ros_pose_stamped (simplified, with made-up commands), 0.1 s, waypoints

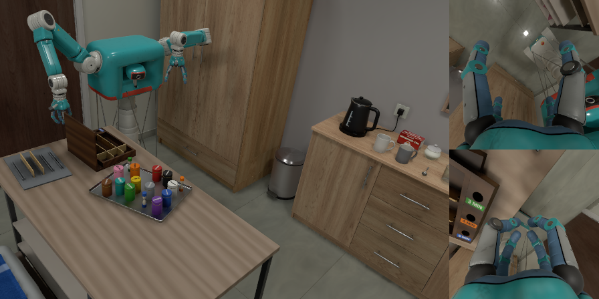R 174 -516 102, 0 0 -100, -99 15 0, 20, tips 0 -17 123, 17 0 123, 0 17 123, -17 0 123. L 416 30 310, 0 0 -100, 0 -100 0, 126, tips 0 73 123, 73 0 123, 0 -73 123, -73 0 123. Base. Camera 1879 -1309 1071, -53 67 -51, 73 67 12
right_pose: {position: {x: 0.1738, y: -0.5159, z: 0.1019}, orientation: {x: 0.651, y: -0.759, z: 0.000, w: 0.002}}
right_gripper: {position: 0.0203}
right_thumb: {thumb_x: 0.0000, thumb_y: -0.0168, thumb_z: 0.1230}
right_index: {index_x: 0.0171, index_y: 0.0000, index_z: 0.1229}
right_middle: {middle_x: 0.0000, middle_y: 0.0168, middle_z: 0.1233}
right_ring: {ring_x: -0.0171, ring_y: 0.0000, ring_z: 0.1230}
left_pose: {position: {x: 0.4157, y: 0.0303, z: 0.3097}, orientation: {x: -1.000, y: 0.000, z: 0.000, w: 0.000}}
left_gripper: {position: 0.1261}
left_thumb: {thumb_x: 0.0000, thumb_y: 0.0727, thumb_z: 0.1231}
left_index: {index_x: 0.0728, index_y: 0.0000, index_z: 0.1231}
left_middle: {middle_x: 0.0000, middle_y: -0.0728, middle_z: 0.1231}
left_ring: {ring_x: -0.0728, ring_y: 0.0000, ring_z: 0.1231}
base: {forward: 0.0000, left: 0.0000, turn_left: 0.000}

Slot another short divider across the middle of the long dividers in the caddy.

right_pose: {position: {x: 0.2334, y: -0.6158, z: 0.1027}, orientation: {x: 0.514, y: -0.858, z: 0.000, w: 0.002}}
right_gripper: {position: 0.0198}
right_thumb: {thumb_x: 0.0000, thumb_y: -0.0160, thumb_z: 0.1229}
right_index: {index_x: 0.0167, index_y: 0.0000, index_z: 0.1227}
right_middle: {middle_x: 0.0000, middle_y: 0.0164, middle_z: 0.1224}
right_ring: {ring_x: -0.0163, ring_y: 0.0000, ring_z: 0.1225}
left_pose: {position: {x: 0.4177, y: 0.0314, z: 0.3087}, orientation: {x: -1.000, y: 0.000, z: 0.001, w: 0.000}}
base: {forward: -0.0001, left: 0.0000, turn_left: 0.000}
